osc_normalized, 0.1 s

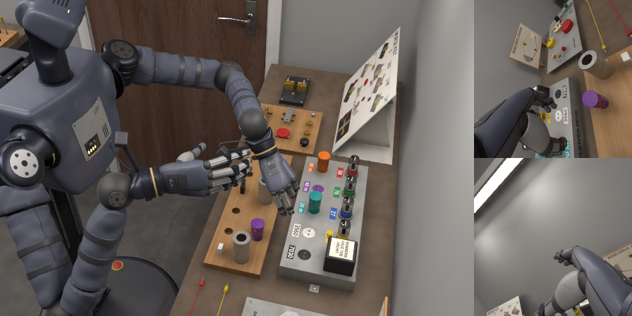R 498 -91 385, 33 93 -14, 92 -28 29, 96, tips 15 -12 123, 21 106 124, 4 106 125, -13 107 122, -28 104 102. L 587 100 82, 28 20 -94, -57 82 0, 56, tips 15 -12 125, 24 -82 125, 6 -82 125, -10 -40 65, -21 -39 59. Base. Camera 790 -815 1072, -25 70 -67, 94 34 0

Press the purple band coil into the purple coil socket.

[0.000, 0.000, 0.000, 0.000, 0.000, 0.000, -1.00, 0.000, 0.000, 0.000, 0.000, 0.000, 0.000, 0.000, 0.000, 0.000, 0.000, 0.000, 0.000, 0.000, 0.000, 0.000, -0.084, -0.081, -0.008, 0.003, -0.008, 0.084, -0.16, 0.000, 0.000, 0.000, 0.000, 0.000, 0.000, 0.000, 0.000, 0.000, 0.000, 0.000, 0.000, 0.000, 0.000, 0.000, 0.000, 0.000, 0.000]
